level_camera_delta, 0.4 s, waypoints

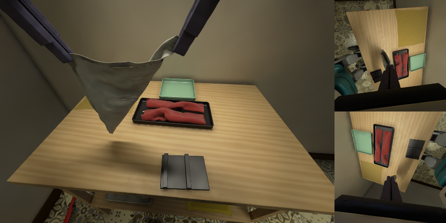R 28 76 268, -39 88 25, -9 24 -97, 2. L -221 100 288, 24 95 22, 8 -24 97, 2. Base. Head 6 43. Camera 440, 0 68 73, 100 0 0

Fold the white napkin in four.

R497480501500494522498 L506517499499497512498 B500500500
